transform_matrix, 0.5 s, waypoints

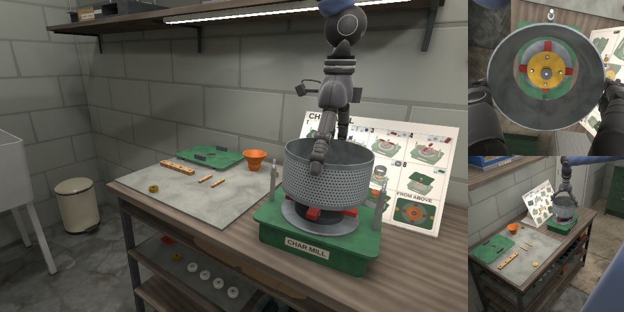R 880 -472 230, 0 0 -100, 94 34 0, 152, tips 0 -107 167, 15 106 168, -15 106 168. Base. Camera 351 -758 433, 61 71 -35, 76 -65 1
matrix: -0.336 0.942 0.005 0.880 0.942 0.336 -0.001 -0.472 -0.002 0.004 -1.000 0.230; gripper: 0.152; thumb: 0.000 -0.107 0.167; index: 0.015 0.106 0.168; middle: -0.015 0.106 0.168
base: 0.000 0.000 0.000

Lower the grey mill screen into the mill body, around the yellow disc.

matrix: -0.336 0.942 0.006 0.880 0.942 0.336 0.000 -0.472 -0.002 0.006 -1.000 0.175; thumb: 0.000 -0.089 0.176; index: 0.015 0.091 0.175; middle: -0.015 0.092 0.174
